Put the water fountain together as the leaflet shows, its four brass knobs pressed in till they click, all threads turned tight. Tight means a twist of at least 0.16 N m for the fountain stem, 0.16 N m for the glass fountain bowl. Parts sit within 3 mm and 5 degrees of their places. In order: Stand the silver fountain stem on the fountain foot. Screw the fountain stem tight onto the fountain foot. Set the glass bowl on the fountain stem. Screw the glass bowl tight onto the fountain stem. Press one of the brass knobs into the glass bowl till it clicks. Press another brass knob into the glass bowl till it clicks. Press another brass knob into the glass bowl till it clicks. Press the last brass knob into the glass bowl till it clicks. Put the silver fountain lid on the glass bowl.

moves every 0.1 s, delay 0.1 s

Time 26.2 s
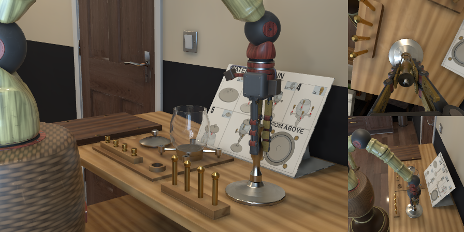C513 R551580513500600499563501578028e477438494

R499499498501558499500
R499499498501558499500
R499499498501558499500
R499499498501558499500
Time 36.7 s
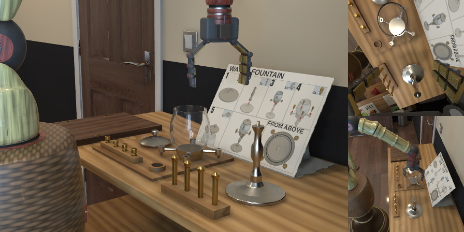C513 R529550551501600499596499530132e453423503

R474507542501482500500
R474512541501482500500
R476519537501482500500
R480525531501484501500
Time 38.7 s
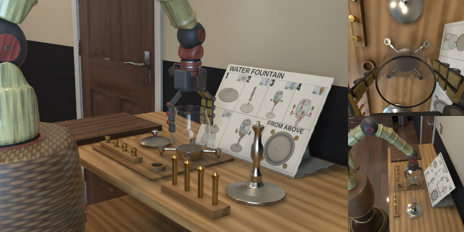C513 R512588578499600499575501566132e462441528

hold
hold
hold
hold
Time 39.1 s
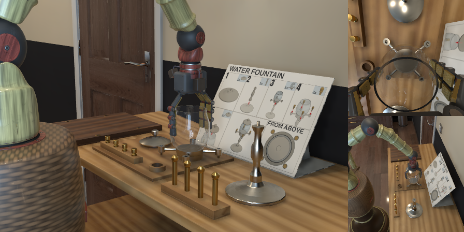C513 R513588578500600500575500566122e462441528

hold
R499487498
R500475498500499500500
R503460495501494499500
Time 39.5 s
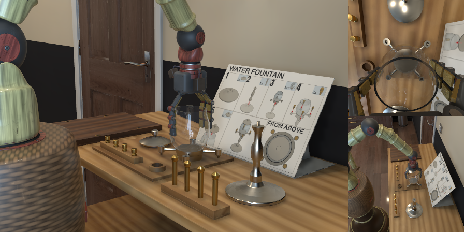C513 R512588577499600499575501566122e461440527

R505451488501487499500
R510452480500483500500
R515456475500482500500
R517463471500481500500
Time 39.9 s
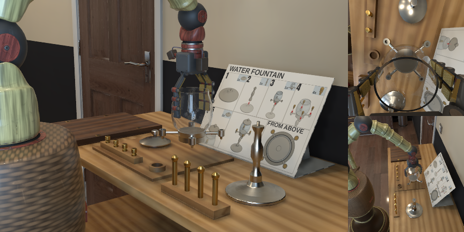C513 R515569572500600500561500579122e456430517

R519465469500481500500
R518465467499481499500
R518465467499482499500
R518465467499481499500
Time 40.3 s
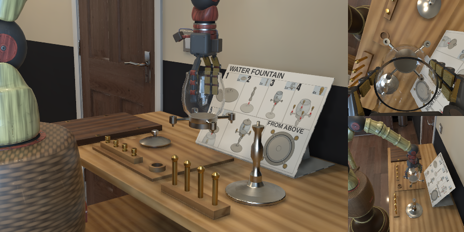C513 R523556560500600500536500593122e453424507

R519465468500481500500
R519466468500481500500
R519466467500482499500
R519466466499482499500
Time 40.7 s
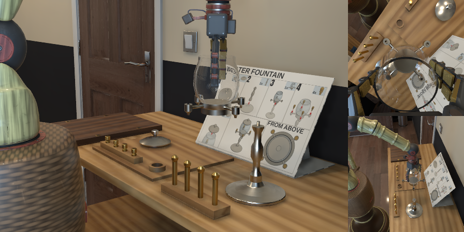C513 R530545548499600501513500599122e452421501

R519467466499481499500
R519471464499481499500
R521474463500481499500
R522481461500481500500
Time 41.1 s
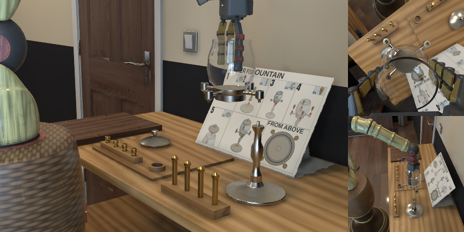C513 R538533534500600500485500599122e451418495

R523490460499481500500
R522504462499482499500
R519514466499483499500
R511520478499489499500
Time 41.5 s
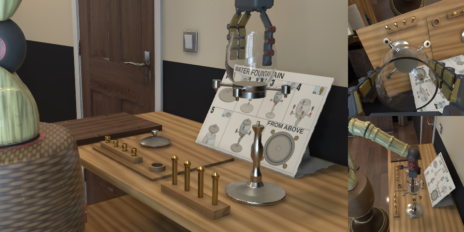C513 R549532517500600501456499590122e456419489

R505519490
R499511498
hold
hold
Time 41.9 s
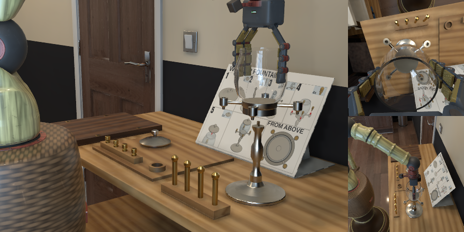C513 R551539513500600500450500587122e459421489

R499496499
hold
hold
hold
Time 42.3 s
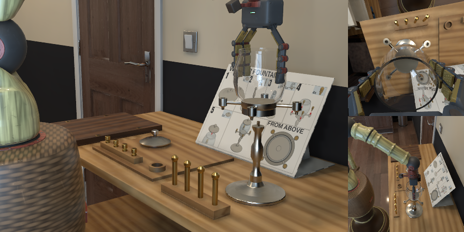C513 R551539513500600500450500587122e459421489

R499497499
hold
hold
hold
R500500498
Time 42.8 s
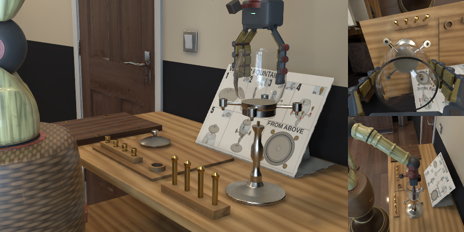C513 R551539513500600500450500587122e459421489

R499504498
R499507499
R499505499
R499504499
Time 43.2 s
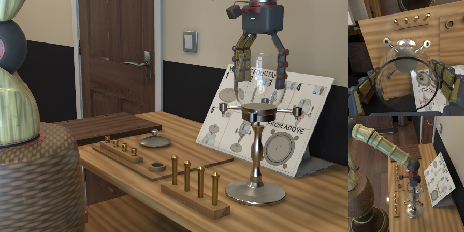C513 R551543513500600500450500587122e461422489

R499504498
R498504498
R498503498
R498501499
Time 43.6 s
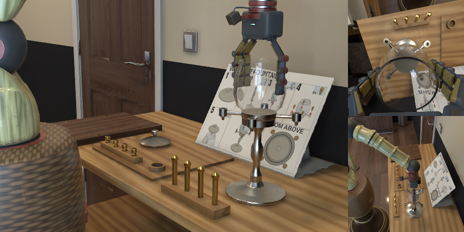C513 R551546513500600500450500587122e461423490

hold
hold
R498499499500522501500
R498499499500544501500
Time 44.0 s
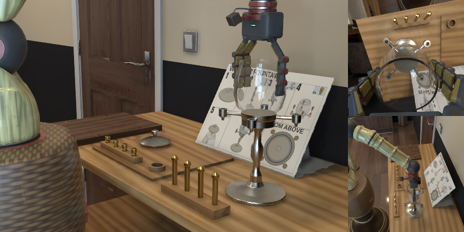C513 R551546513501600500452500588122e462423490

R499499499500555501500
R499499499501554500500
R499499499501554500500
R499499499501554500500
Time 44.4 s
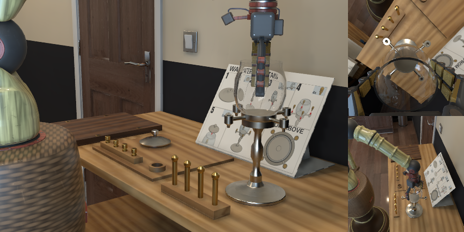C513 R551546513500600499537501593122e462424490

R500499499501555500500
R500499499501554500500
R500499499501554500500
R500499499501554500500
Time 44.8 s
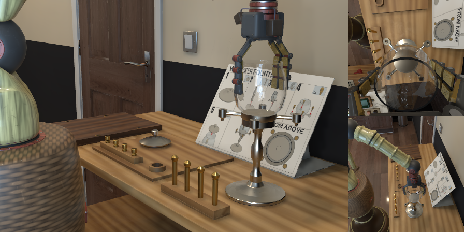C513 R551546513500600499592501538122e463424490

R500499499501555499500
R500499499501554499500
R500499499501554499500
R500499499501554499500
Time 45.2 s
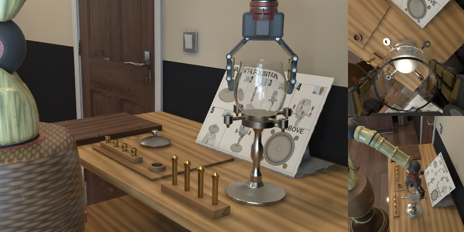C513 R551546513500600500592500460122e463424490

R500499499501554500500
R500501499500551500510
R500501499500533500500
R500501499501513500500
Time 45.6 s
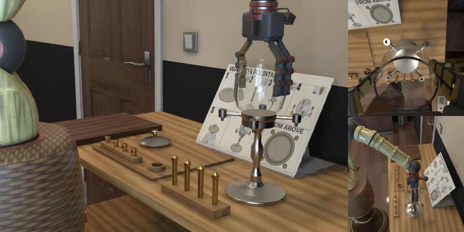C513 R551546513500600499549500413122e463424490

hold
hold
hold
hold
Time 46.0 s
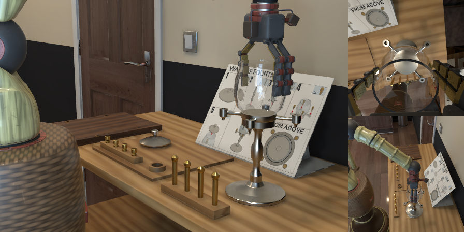C513 R552547513500600500545500411132e463424490

hold
hold
R499499498500477500500
R499498498499454500500
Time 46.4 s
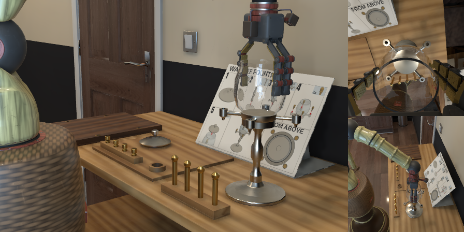C513 R552547513500600500547500412132e463424490

R498498498499443499500
R498498499500442499500
R498498499500442500500
R498498498500442500500
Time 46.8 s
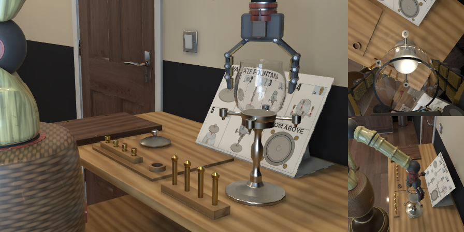C513 R551547513500600500597500474132e462424490

R499499498500442500500
R499499498500442500500
R499499499499443500500
R499498499499443499500
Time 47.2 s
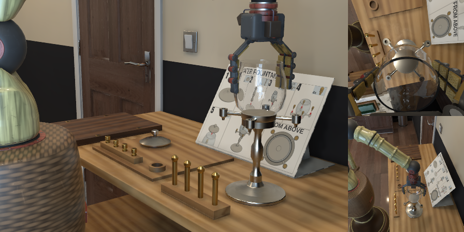C513 R551547513500600500578500563132e462424490

R499498499500442499500
R499498498500442500500
R499499498500443500500
R500499498499443500500
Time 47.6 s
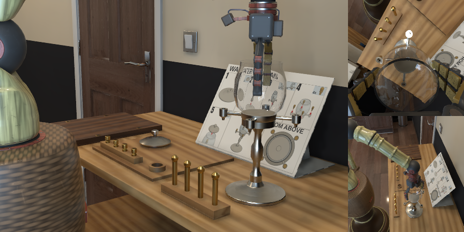C513 R551547513500600500505500600132e462424490

R499499499499443500500
R499498499500442500500
R499498499500442500500
R499498498500442499500
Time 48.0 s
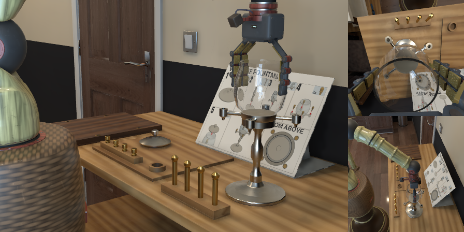C513 R551547513500600500437500578132e462424490

R499499499500443499500
R499499499500443500482
R499499499499443500500
R500498499499446499500
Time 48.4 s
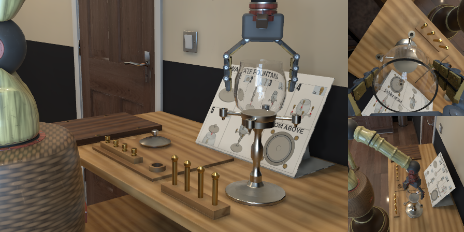C513 R551547513499600500400499495132e463424490

R500498499500465499500
hold
hold
hold
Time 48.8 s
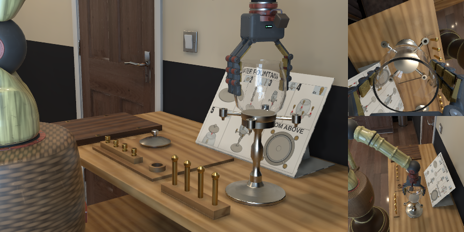C513 R551547513500600500407500464122e462424490

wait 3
R498499498
hold
hold
R498499498500523500500
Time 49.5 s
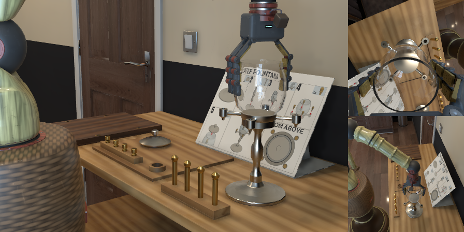C513 R551547513500600500406500465122e462424490

R498499498501546500500
R498499498501557501500
R498499498501557501500
R498499498501558501500
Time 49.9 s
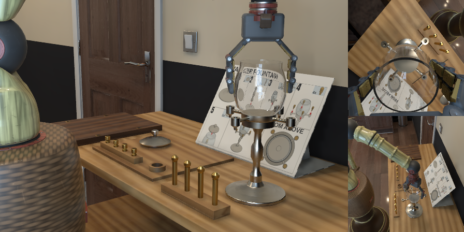C513 R551547513500600500404500527122e462424490

R498499498501558501500
R498499499501557501500
R498499499501557501500
R498499499501558501500
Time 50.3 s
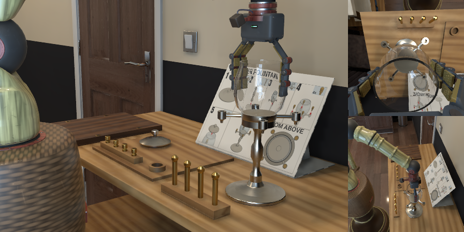C513 R551547513500600499455501589122e462424490

R498499499502558500500
R498499499502557500500
R498499499502557500500
R498499499502557500500
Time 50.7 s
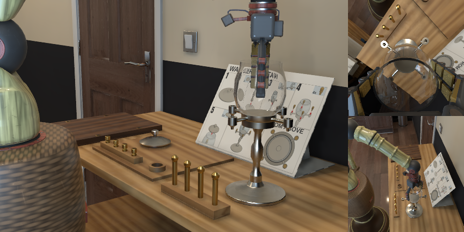C513 R551547513500600498536502593122e462424490

R498499499502558500500
R498499499502558499500
R498499499502558499500
R498499499502557499500
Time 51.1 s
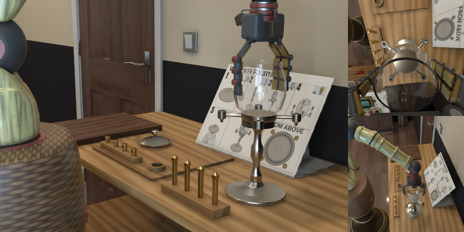C513 R551547513499600499594502535122e463424490

R498499500501557498500
R498499500501557498500
R499499499500558499500
R499499499500558499500
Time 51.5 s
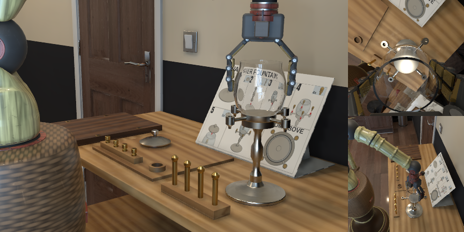C513 R551547513499600500589501455122e463424490

R499499499500554499510
R499499499500534499500
R499499499499514499500
hold
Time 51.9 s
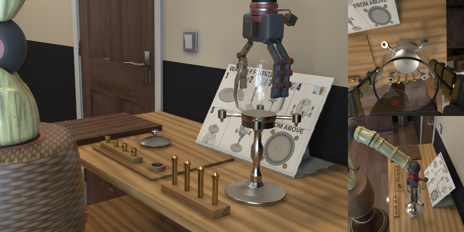C513 R551547513500600501545501411122e462424490

hold
hold
Re506497501
R499498499
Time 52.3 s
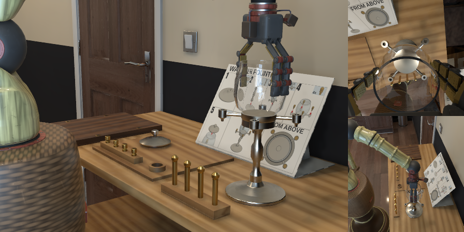C513 R551547513500600500545500411132e462424490

hold
hold
hold
hold
R499498498500478500500
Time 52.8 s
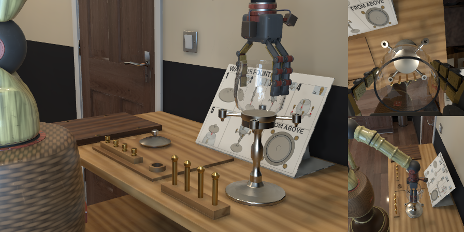C513 R551547513500600499545499411132e463424490

R500498498500456500500
R500498498500446500500
R499499498500446500500
R499499498500446500500
